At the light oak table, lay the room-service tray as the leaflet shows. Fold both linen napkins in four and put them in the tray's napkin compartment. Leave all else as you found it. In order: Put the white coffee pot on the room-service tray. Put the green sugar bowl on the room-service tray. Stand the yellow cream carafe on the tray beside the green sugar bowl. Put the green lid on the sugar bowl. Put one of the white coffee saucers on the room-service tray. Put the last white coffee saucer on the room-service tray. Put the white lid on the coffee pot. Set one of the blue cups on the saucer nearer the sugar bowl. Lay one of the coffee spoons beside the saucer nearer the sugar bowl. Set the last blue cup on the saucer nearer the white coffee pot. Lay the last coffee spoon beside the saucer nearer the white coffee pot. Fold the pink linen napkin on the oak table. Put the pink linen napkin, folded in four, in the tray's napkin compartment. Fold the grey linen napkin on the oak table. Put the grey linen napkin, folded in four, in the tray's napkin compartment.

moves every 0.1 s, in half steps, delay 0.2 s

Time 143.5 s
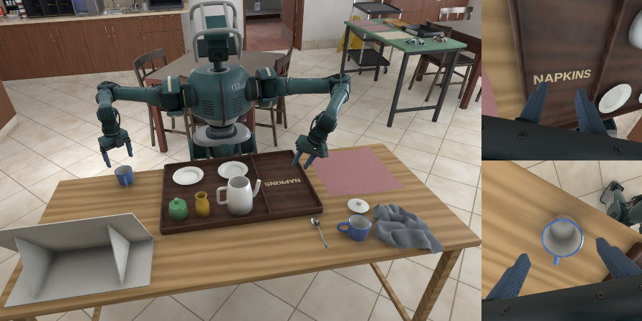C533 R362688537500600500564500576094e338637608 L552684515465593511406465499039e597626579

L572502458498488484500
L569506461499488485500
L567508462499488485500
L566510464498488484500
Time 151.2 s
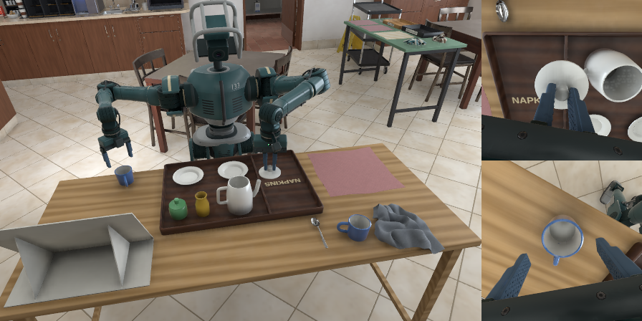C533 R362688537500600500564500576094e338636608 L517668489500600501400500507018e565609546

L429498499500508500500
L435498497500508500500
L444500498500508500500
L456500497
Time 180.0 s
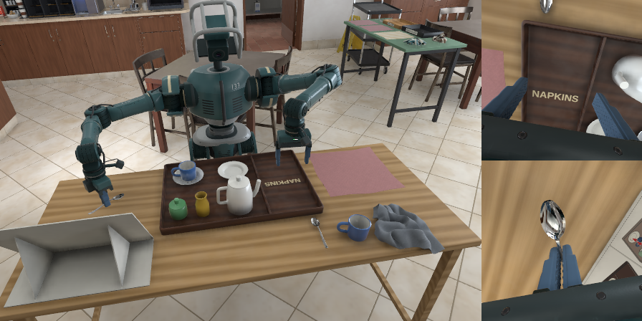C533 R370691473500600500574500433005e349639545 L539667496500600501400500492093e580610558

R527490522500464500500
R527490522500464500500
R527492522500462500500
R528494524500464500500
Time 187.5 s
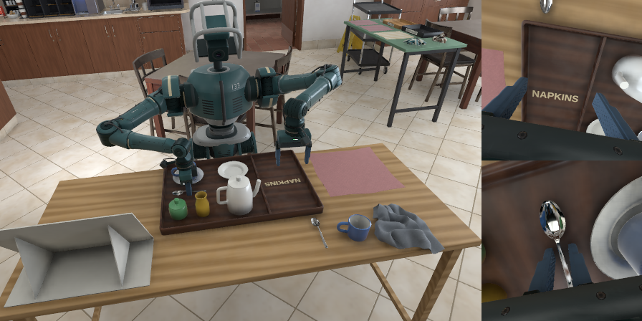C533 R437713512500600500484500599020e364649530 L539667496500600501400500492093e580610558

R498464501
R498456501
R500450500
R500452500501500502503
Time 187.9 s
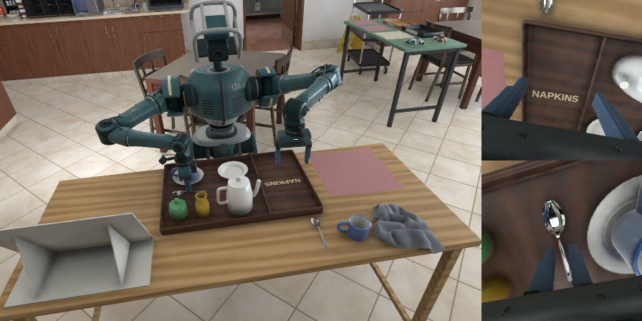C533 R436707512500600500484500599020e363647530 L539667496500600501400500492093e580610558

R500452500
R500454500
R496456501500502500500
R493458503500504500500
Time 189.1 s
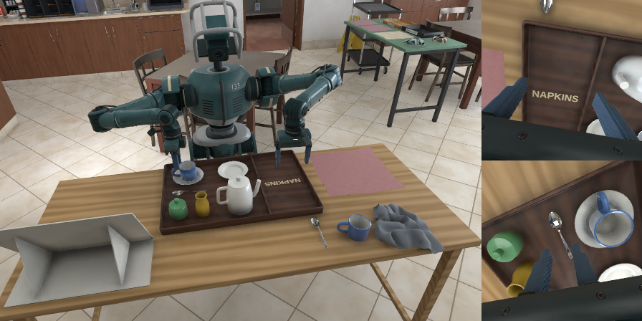C533 R428678514500600500502500600029e358636534 L539667496500600501400500492093e580610558

R452466510501530502500
R450466508501532502500
R446468510502534499500
R444468510502536499505
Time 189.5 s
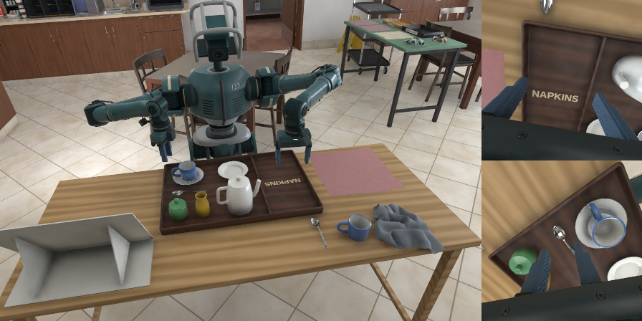C533 R419671516499600500523500597034e352634542 L539667496500600501400500492093e580610558

R446472510500534500500
R450476508500530500500
R460482507500524500500
R472488504501518502500
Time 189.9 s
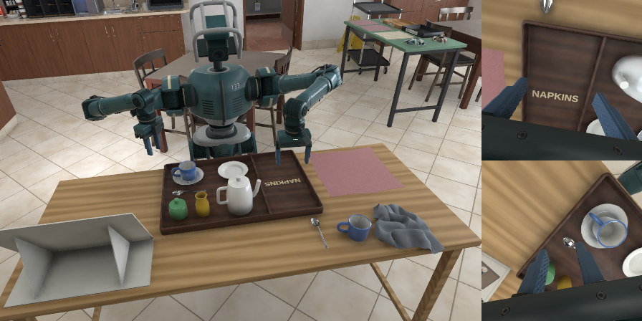C533 R407664518500600500547500588039e345633552 L539667496500600501400500492093e580610558

R485494501501510502500
hold
hold
hold
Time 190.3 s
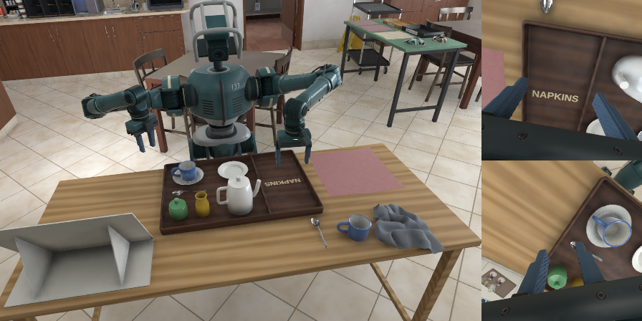C533 R402662518500600500557500582039e343633557 L539667496500600501400500492093e580610558

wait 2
B500505496
B499513489
B499521481
B498526477
B498528476
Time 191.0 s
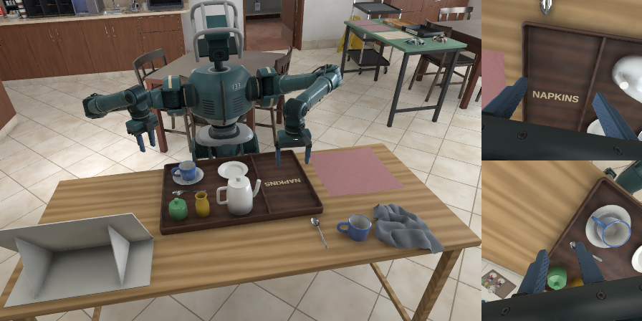C533 R402662520500600501558500581039e344633559 L540667495500600501400500493093e581610557

B498526477
B499520482
B500512489
hold
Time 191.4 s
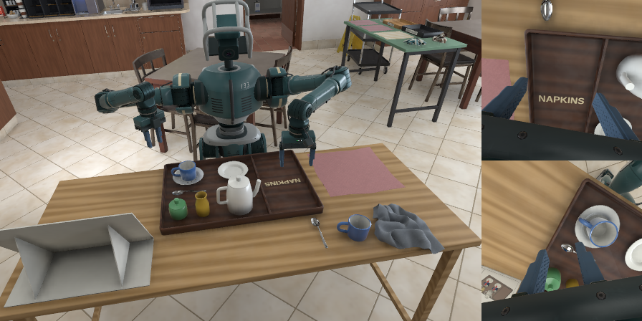C533 R408662527500600500564500577039e352633570 L543667493500600501400500500093e588610552

B500501499
R498500501
B500502498
B500504497
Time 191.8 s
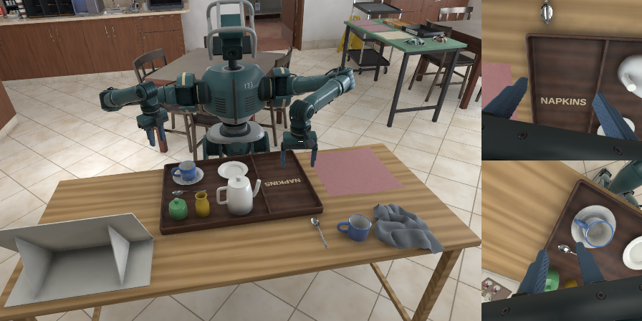C533 R409662529500600501565500576039e354633573 L544667492500600501400500502093e590610550

B499505496
B499505495
B499506494
B500507494
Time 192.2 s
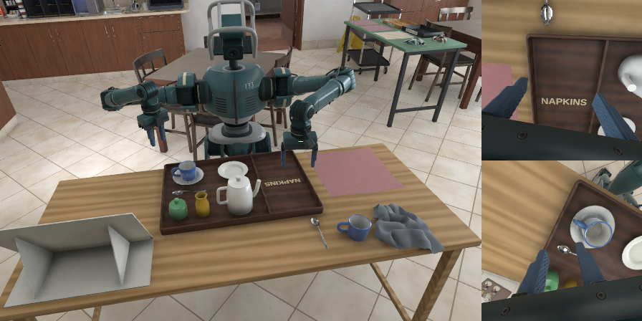C533 R410662530500600501566500575039e355633574 L544667491500600501400500503093e591610549

B500508494
B500508493
B499509492
B499509491
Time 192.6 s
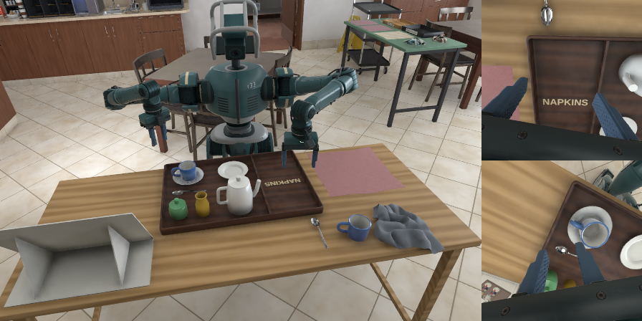C533 R411662531500600501567500574039e358633577 L545667491500600501400500505093e593610548

B499510491
B499510491
B499510491
B500510491
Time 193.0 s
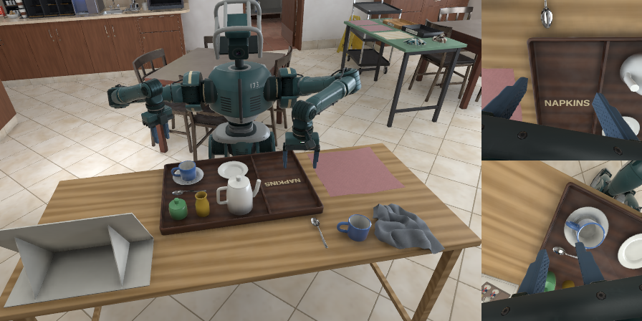C533 R413662534500600500569500572039e361633581 L545667490500600501400500507093e595610546

B500511491
B499511491
B499511490
B499511490
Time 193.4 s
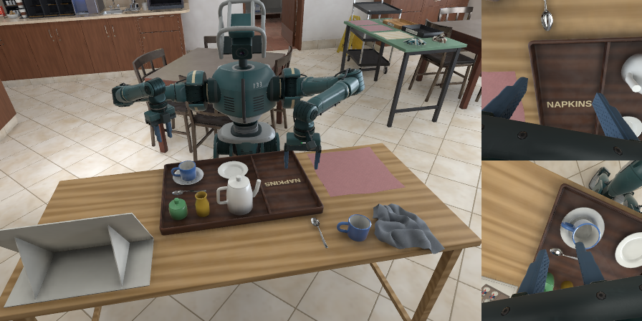C533 R415662536500600501571500570039e364633585 L546667489500600501400500510093e598610543

B499510491
B499510491
B500510491
B500510492
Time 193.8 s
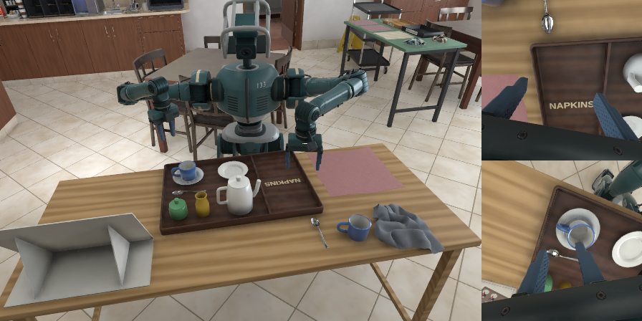C533 R418662539500600501573500568039e368633589 L548667488500600501401500513093e600610540

B499509493
B499508493
B499507493
B500507493
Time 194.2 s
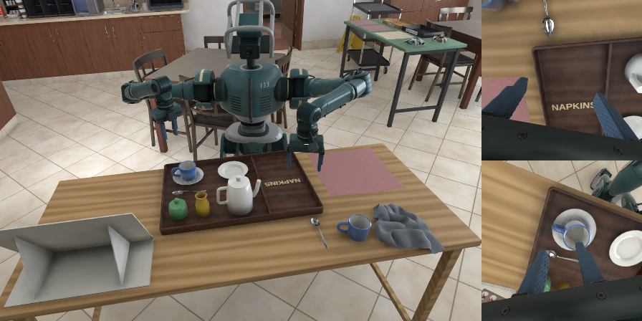C533 R420662541500600501575500567039e372633592 L549667486500600501401500515093e602610538

B500506494
B500505495
B499504497
B499504497
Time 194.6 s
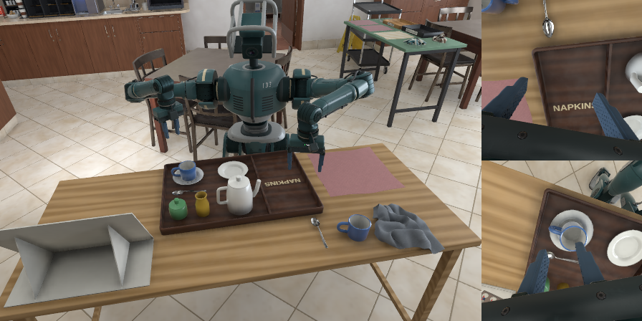C533 R422662543500600501576500565039e374633595 L549667486500600501402500517093e604610536

hold
B500502498
hold
hold
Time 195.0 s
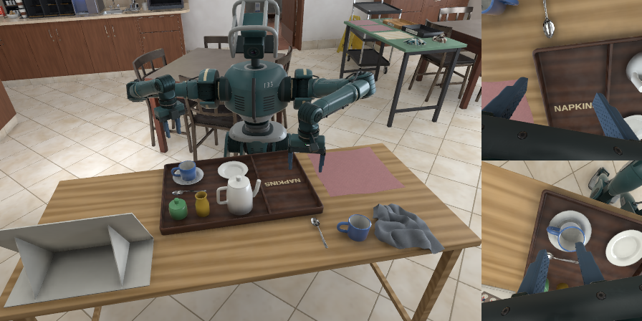C533 R423662544500600501577500564039e376633596 L549667485500600501402500518093e605610535

hold
hold
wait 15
L510504492500506500500
L520508484500514500500
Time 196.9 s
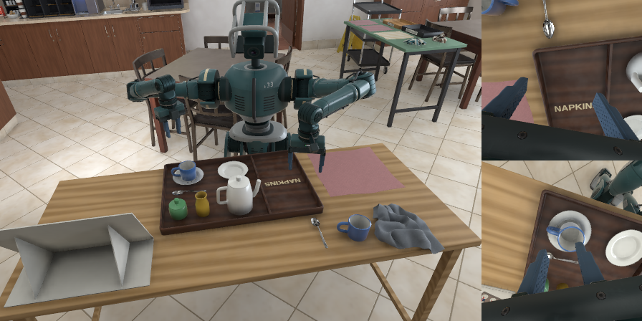C533 R423662544500600501577500564039e376633596 L549667485500600501402500518093e605610535

L531512475500522500500
L537514469500528500500
L541518467500532500500
L540518465498532501500
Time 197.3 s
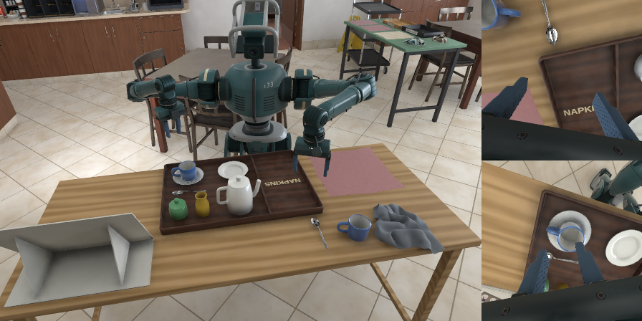C533 R423662544500600501577500564039e376633596 L554669481500600501405500530093e606612535

L540518465498532501500
L539518468500532500500
L537518469500532500500
L535518469498532501500
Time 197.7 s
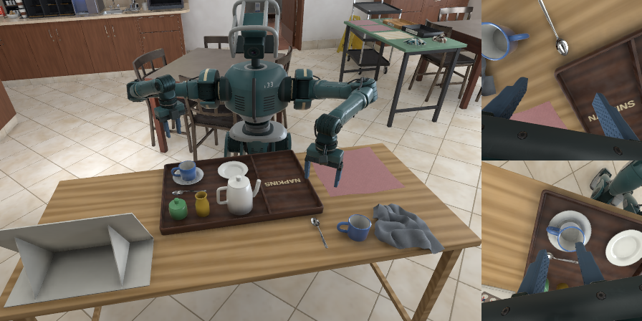C533 R423662544500600501577500564039e376633597 L563673474500600500415500552093e607616534

L534518472498532501500
L534516472500530500500
L532516473500530500500
L531518473500530500500
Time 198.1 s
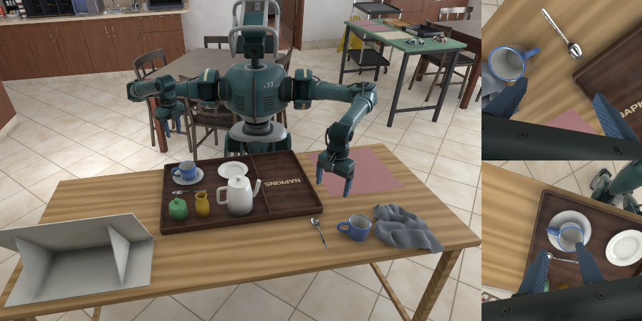C533 R423662544500600501577500564039e376633597 L571676468500600500430500571093e607620533

L529518474499530498500
L528518477497530499500
L526516477498532501500
L526516477500532500500
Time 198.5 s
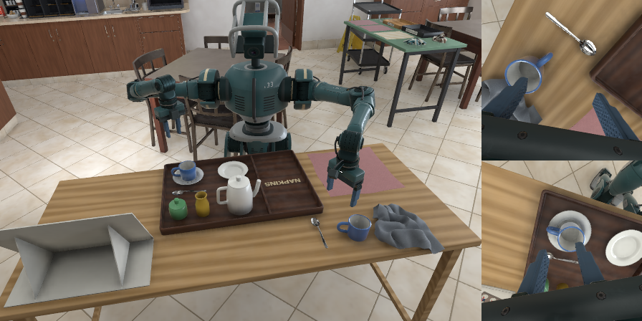C533 R423662544500600501577500564039e376633597 L578680462500600500447500585093e606623532

L524518478500530500500
L525518480500530500500
L525516480500532500500
L523516481500532500500
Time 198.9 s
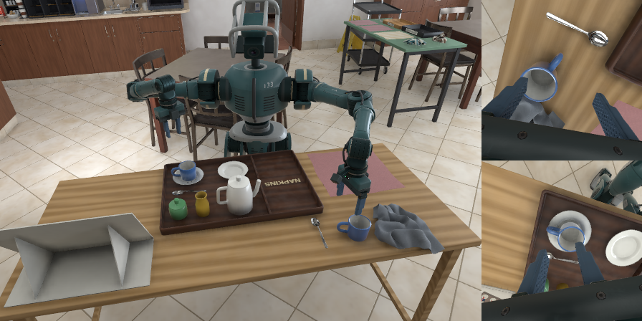C533 R423662544500600501577500564039e376633597 L583684457500600500468500595093e604626530

L521516481500532500500
L520516484499532498500
L518516485497530499500
L515514488500528500500
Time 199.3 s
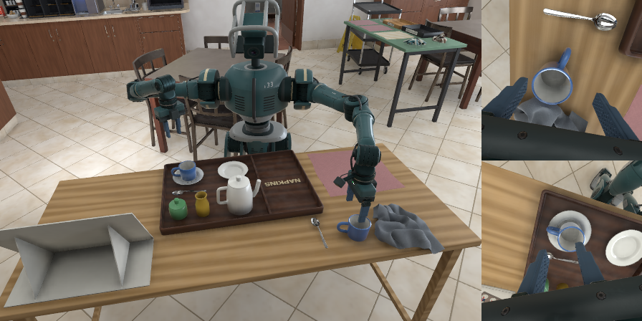C533 R423662544500600501577500564039e376633596 L588688453500600501492499600093e600629527

L512510491500522500500
L506508493500514500500
L503504497500506500500
L500502500500502500500
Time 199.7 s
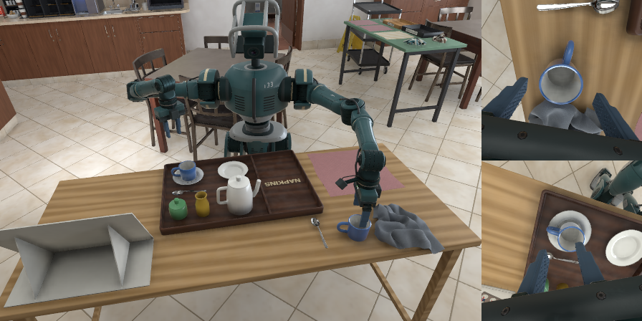C533 R423662544500600501577500564039e376633596 L591690451500600500511500599093e597632526

hold
hold
hold
L502508499
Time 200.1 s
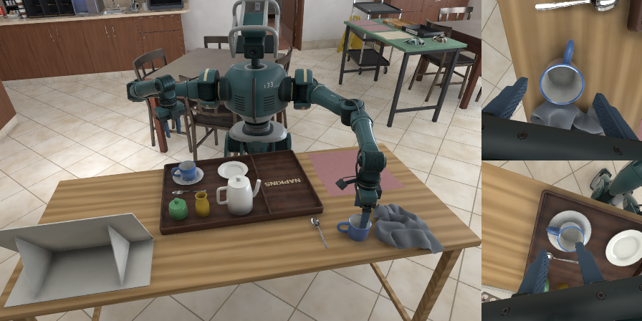C533 R423662544500600501577500564039e376633596 L591691451500600500513500599093e597632525

L504520500
L507532502
L507540502
L504542500
L500538500
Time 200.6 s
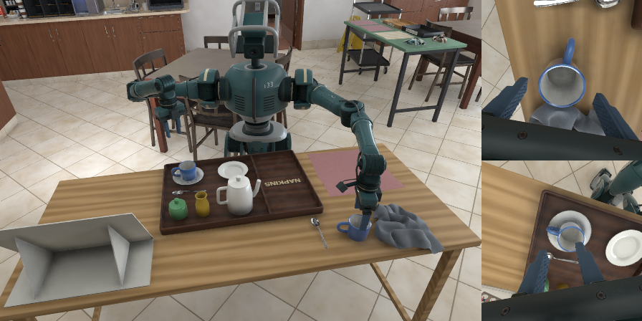C533 R423662544500600501577500564039e376633596 L592695451500600500513500599093e597634526

L498536501
L500534500
L500526500
L500516500
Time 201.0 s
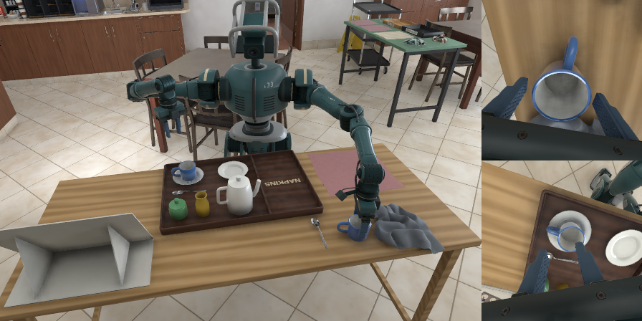C533 R423662544500600501577500564039e376633596 L592703451500600500512500599093e596639525

L500508500
hold
hold
L500498500500500500494
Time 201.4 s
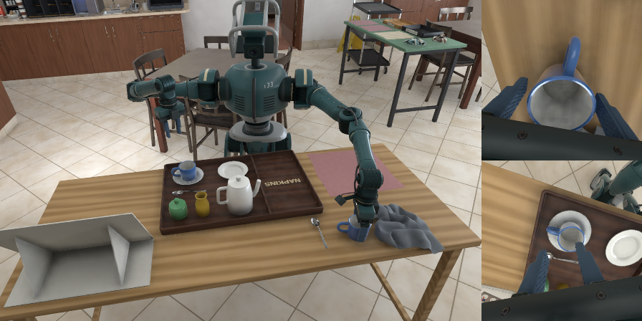C533 R423662544500600501577500564039e376633596 L593707451500600500512500599093e596641525

hold
L500500500
L500500500500500500494
hold
L500500500500500500494
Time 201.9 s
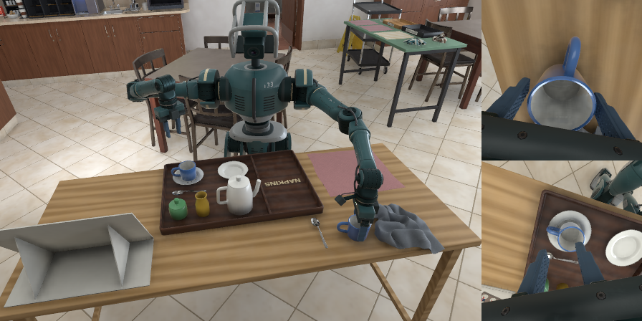C533 R423662544500600501577500564039e376633596 L592707451500600500512500599087e596641525

hold
L500500500500500500494
hold
L500500500500500500494
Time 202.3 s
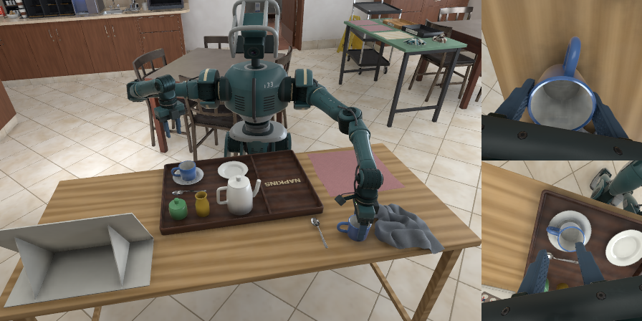C533 R423662544500600501577500564039e376633596 L592707451500600500512500599075e596641525

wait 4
L500486500
L499470503
L498452505
L495444508
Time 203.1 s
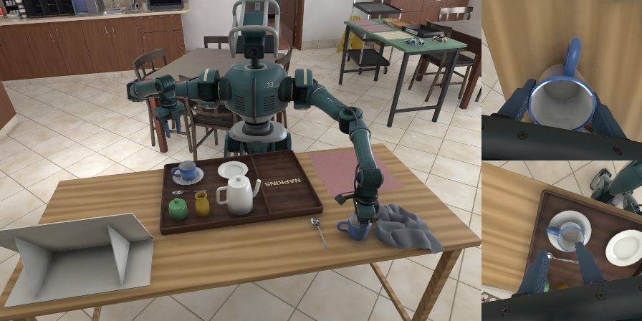C533 R423662544500600501577500564039e376633596 L592705451500600500513500599071e596640525

L492448514e522460513
L490458519e525464514
L484468525e530476518
L477474534e536480521
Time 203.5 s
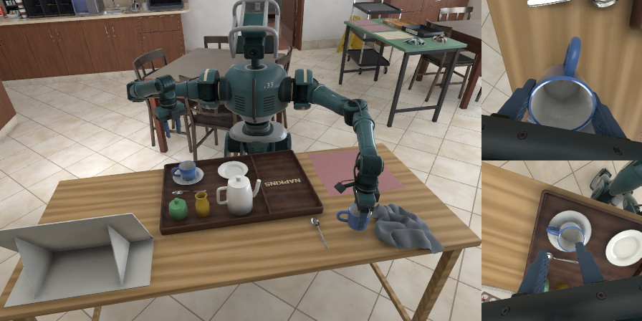C533 R423662544500600501577500564039e376633596 L591695453500600500513500599071e600633527

L469480548500498500500
L464480558500496500500
L457482568501496502500
L451484574501496502500
